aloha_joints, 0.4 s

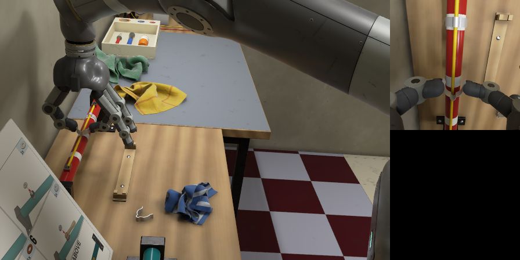R joints -15 69 -53 63 28 83 98, 757 -120 106, 0 0 -100, -91 -42 0, 24, tips 0 -27 158, 30 102 173, 0 21 160, -30 101 174. Torso joints 837. Base. Camera 235 560 586, 31 -82 -48, -91 -40 9
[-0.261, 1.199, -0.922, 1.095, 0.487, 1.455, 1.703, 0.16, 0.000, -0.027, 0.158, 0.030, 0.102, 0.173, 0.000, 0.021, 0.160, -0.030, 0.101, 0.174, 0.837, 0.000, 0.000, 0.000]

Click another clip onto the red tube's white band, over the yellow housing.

[-0.256, 1.223, -0.910, 1.095, 0.510, 1.422, 1.708, 0.06, 0.000, -0.024, 0.157, 0.030, 0.105, 0.171, 0.000, 0.019, 0.160, -0.030, 0.106, 0.171, 0.837, 0.000, 0.000, 0.000]
